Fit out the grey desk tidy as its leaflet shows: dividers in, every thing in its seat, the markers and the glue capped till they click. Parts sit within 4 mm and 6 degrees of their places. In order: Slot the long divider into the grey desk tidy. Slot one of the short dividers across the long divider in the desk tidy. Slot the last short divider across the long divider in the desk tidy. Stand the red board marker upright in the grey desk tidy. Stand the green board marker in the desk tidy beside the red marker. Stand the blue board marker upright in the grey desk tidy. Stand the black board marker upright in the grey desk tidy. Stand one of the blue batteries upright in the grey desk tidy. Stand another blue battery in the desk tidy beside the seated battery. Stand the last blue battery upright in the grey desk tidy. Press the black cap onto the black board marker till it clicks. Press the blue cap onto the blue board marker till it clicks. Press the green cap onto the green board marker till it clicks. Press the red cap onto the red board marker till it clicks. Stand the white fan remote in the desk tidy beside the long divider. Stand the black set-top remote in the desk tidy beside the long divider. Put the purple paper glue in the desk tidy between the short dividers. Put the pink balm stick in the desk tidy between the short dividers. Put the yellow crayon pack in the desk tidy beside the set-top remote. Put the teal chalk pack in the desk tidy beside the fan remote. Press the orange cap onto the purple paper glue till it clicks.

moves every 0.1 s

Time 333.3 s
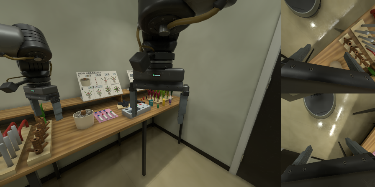C516 R510536309500600500404500529110e547479246 L406553341500600500404500529110e393488278 E517516

hold
R500498500 L500498500
R500495500e500495500 L500495500e500495500
R500489500e501489500 L500489500e499489500
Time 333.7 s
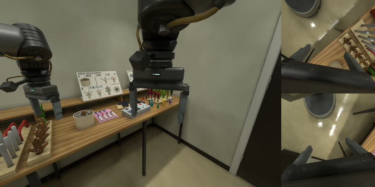C516 R510536309500600500404500529110e546480246 L406553341500600500404500529110e393488278 E517516

R501484499e501482501 L500484500e499483500
R501479499e500479500 L500479499e500479500
R500475500e498478499 L500475499e502476500
R500471500e496477497 L501471500e504475499
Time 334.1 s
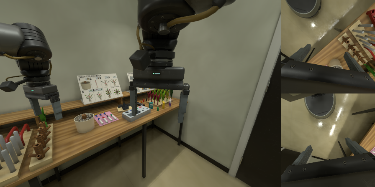C516 R510535309500600500404500529110e546480246 L406552341500600500404500529110e393489278 E517516

R500474500e498477498 L500474500e503476500
R500477500e500478500 L500477500e501478500
R500479500e500478501 L500479500e500478500
R500478500e500478500 L500478500e500478500
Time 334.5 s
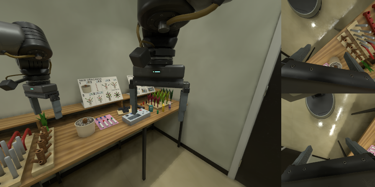C516 R510534309500600500404500529110e546480245 L406551341500600500404500529110e394488278 E517516

R500479500e501478500 L500478499e499478500
R500478499e500478500 L501477499e500478500
R500478499e500478501 L501478500e500478500
R500477500e500478500 L500478500e500478500
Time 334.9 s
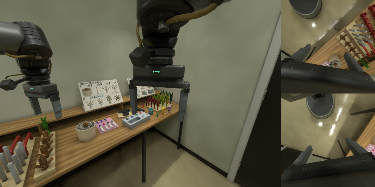C516 R510534309500600500404500529110e545480246 L406551341500600500404500529110e394488278 E517516

R500477501e500478500 L500478500e500478500
R501478500e501478500 L500478500e499478500
R500479499e501477500 L500478500e500478500
R500479499e501478500 L500478500e499478500
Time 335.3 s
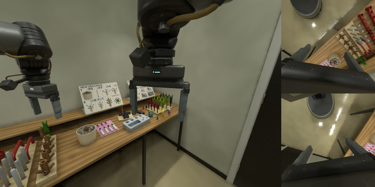C516 R510534309500600500404500529110e546479245 L406551341500600500404500529110e394487278 E517516

R500477500e499478500 L500477500e501477500
R501478500e500478501 L500478500e500478500
R500477500e500477500 L500477500e500477500
R500477500e501477500 L501477500e499478500
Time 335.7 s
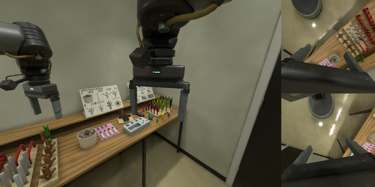C516 R510534309500600500404500529110e546480245 L406551341500600500404500529110e394488278 E517516

R500477500e500477500 L501477500e500477500
R501479500e501477501 L500479499e498479500
R500483500e504478503 L500483499e495480500
R500489500e504483503 L500489500e495486501
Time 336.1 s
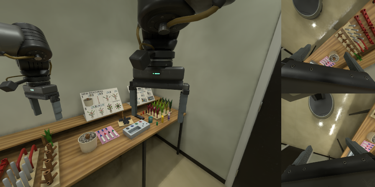C516 R510535309500600500404500529110e546479246 L406552341500600500404500529110e393487278 E517516

R500495500 L500495500
hold
hold
hold
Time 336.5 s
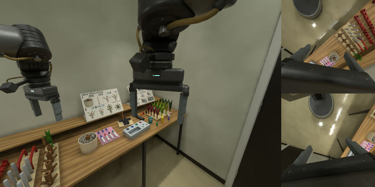C516 R510536309500600500404500529110e547479246 L406553341500600500404500529110e393488278 E517516

hold
hold
hold
L499499500
L496499498501499500500
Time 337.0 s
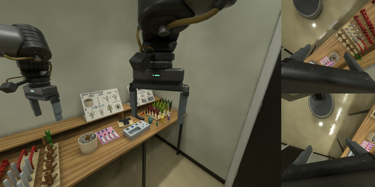C516 R510536309500600500404500529110e547479246 L405553341500600500404500529110e393488278 E517516

L492499496501498499500
L487500494501497498500
L483501493502497498500
L481502491503497498500e484505484
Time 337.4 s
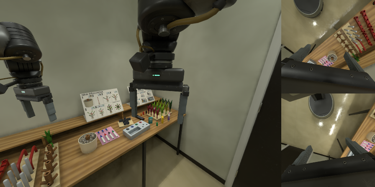C516 R510536309500600500404500529110e547479246 L400553338502600503403502525110e388489275 E517516

L478503489503496497500e483506481
L476504487503495496500e480508479
L475507486503495495500e477512479
L474510485503495495500e475515477
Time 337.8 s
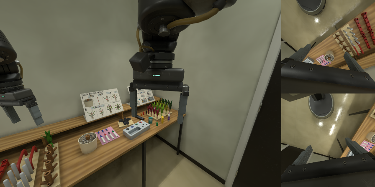C516 R510536309500600500404500529110e546479246 L391555334507600507402506520110e380493267 E517516

L473514484503495494500e473519477
L474518484503495494500e472522477
L477522484502495493500e471526477
L480525484502496492500e471530478
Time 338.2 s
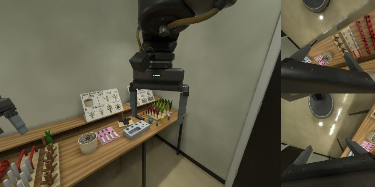C516 R510536309500600500404500529110e547479246 L380563327517598512402516513110e369502257 E517516

L484529485502497491500e471534480
L488532488502498491500
L494535491502500491500
L500537494502501491500
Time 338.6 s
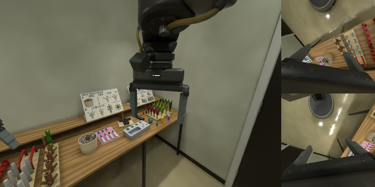C516 R510536309500600500404500529110e547479246 L376577322530594515405528512110e357517250 E517516

L507539497502503490500e477546494
L513538500502504490500e479548499
L519537503502505491500e482548505
L525534506503507492500e485547510
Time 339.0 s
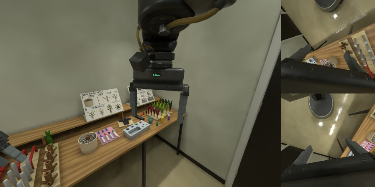C516 R510536309500600500404500529110e547479246 L382592323543589516410540518110e349536249 E517516

L531531509503509492500e489544517
L536527511503510493500e492541521
L539523513504511494500e495537524
L542518514505512495500e499534529
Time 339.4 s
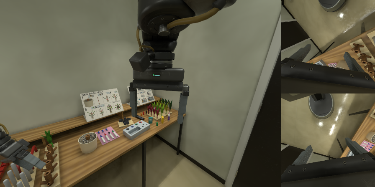C516 R510536309500600500404500529110e547479246 L396603327553583513418547533110e345553257 E517516

L543514514505513497500e501526532
L544509513505513498500e504522535
L544505512506514499500e507517536
L542501511507514501500e508510535
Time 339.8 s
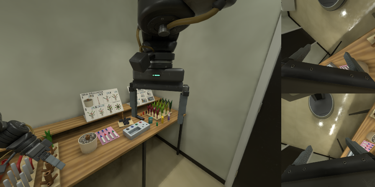C516 R510536309500600500404500529110e547479246 L414606333557581509427545552110e346563270 E517516

L540499510508514502500e509503535
L537497508508513503500e510500532
L533493507508512503500e511496530
L530493506508511504500e512493527
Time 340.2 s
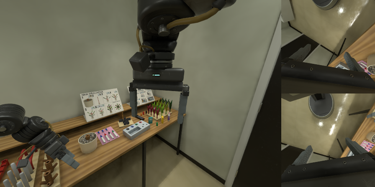C516 R510536309500600500404500529110e546479246 L428605336555583508436536568110e350563284 E517516

Re502498501 L527491505508511505500e512487525
L523491504508510506500e512483522
L519490504508509507500e511481520
L516490503508508507500e511480517
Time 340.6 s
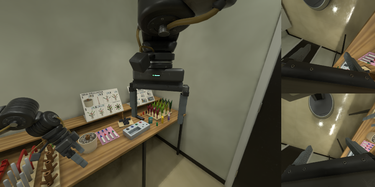C516 R510536309500600500404500529110e547479246 L437601338549587510444522580110e355557293 E517516

L513491503507507506500e511481514
L511491502507506506500e508481510
L508491502507505506500e508482508
L506492502506504505500e506483505
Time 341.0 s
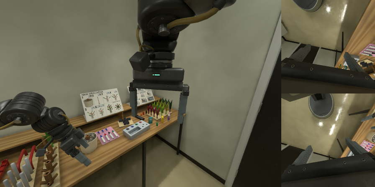C516 R510536309500600500404500529110e546479246 L441598339543589515449510585110e359549298 E517516

L504493501505504504500e506484503
L503494501504503504500e504486502
L502495501504502504500e505489503
L502496501503501503500e504491502
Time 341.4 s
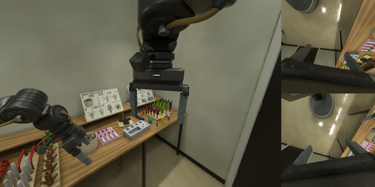C516 R510536309500600500404500529110e546479246 L442596339538590519452502588110e361543299 E517516

L501497501502501502500e502494501
Le501496500
L500499500
hold
hold
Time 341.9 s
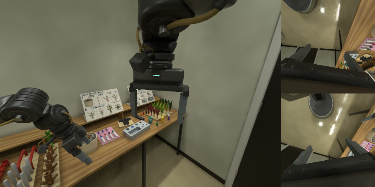C516 R510536309500600500404500529110e547479246 L442595339537591520453500588110e362542299 E517516

R508508500497508502500
R515516500495516504500
R524524500492524504500e538505519
R529527500490529504500
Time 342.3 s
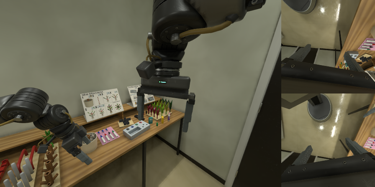C516 R515542309496600494411499546110e556480251 L442595339537591520453500588110e362542299 E517516

R532528499489531503500
R531527499489531502500
R530526499489531500500
R530526499489531500500
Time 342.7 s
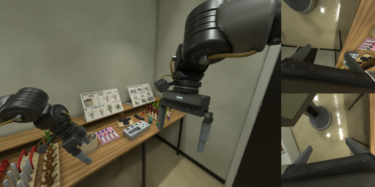C516 R525552309488598484435505576110e573485261 L442595339537591520453500588110e362542299 E517516

R531525500489531500500
R532526500488531499500
R532525500488531499500
R531525500489531499500
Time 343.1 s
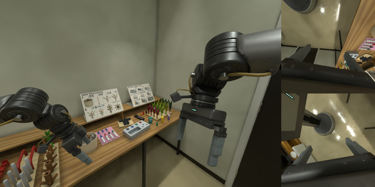C516 R539563309479594474478521595110e590494268 L442595339537591520453500588110e361542299 E517516

R531525501489531499500
R531525501488531499500
R531525501488531499500
R532525501488530498500
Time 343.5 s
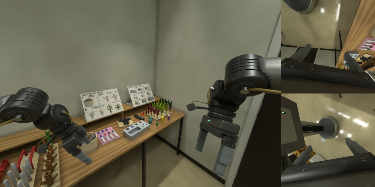C516 R552573309468590471520537591110e607506271 L442595339537591520453500588110e362542299 E517516

R532525502488530498500
R531524502488530498500
R531524502489531498500
R532524502489531498500
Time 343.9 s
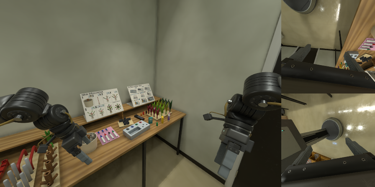C516 R565583310458586472556549567110e622518269 L442595339537591520453500588110e362542299 E517516

R532525502488531498500
R532525503488531498500
R532525503488530498500
R533525503488530498500
